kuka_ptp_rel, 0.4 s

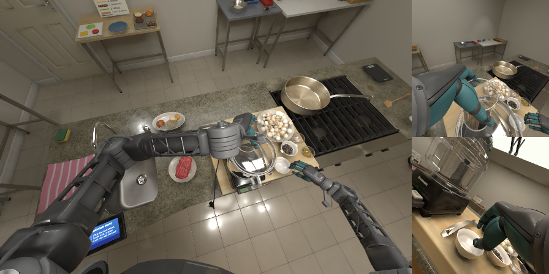R joints 7 56 -33 55 -22 60 58, 454 -453 1062, 35 42 -84, 53 64 55, 26, tips 15 26 124, 21 67 125, 4 68 125, -12 68 122. L joints 56 17 -67 116 25 -79 101, 472 -131 1395, 6 -61 -79, -100 -9 0, 89, tips 15 6 125, 21 -100 126, 4 -95 126, -13 -93 122. Torso joints 708. Base. Camera 219 10 1850, 41 7 -91, 17 -99 0

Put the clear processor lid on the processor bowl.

R: GRIP(26.8)
L: PTP_REL {A1 -0.98, A2 -0.18, A3 -0.90, A4 -0.58, A5 -2.06, A6 1.51, A7 0.39}
L: GRIP(73.3)
